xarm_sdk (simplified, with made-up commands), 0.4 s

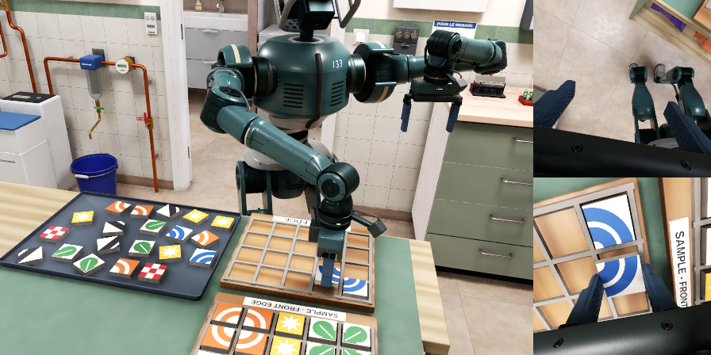R 593 -129 56, 1 -1 -100, 89 -46 1, 47. L 319 241 245, 0 1 -100, -22 -98 0, 110. Base. Camera 1247 -456 640, -85 25 -46, 26 96 3
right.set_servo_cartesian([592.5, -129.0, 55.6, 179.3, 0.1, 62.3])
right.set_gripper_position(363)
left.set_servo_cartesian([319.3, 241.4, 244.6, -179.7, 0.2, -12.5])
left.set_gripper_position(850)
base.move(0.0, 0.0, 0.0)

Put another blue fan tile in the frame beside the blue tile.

right.set_servo_cartesian([592.2, -129.0, 35.8, 179.3, 0.1, 62.3])
right.set_gripper_position(293)
left.set_servo_cartesian([319.4, 241.4, 244.6, -179.7, 0.2, -12.5])
base.move(-0.2, -0.1, 0.0)
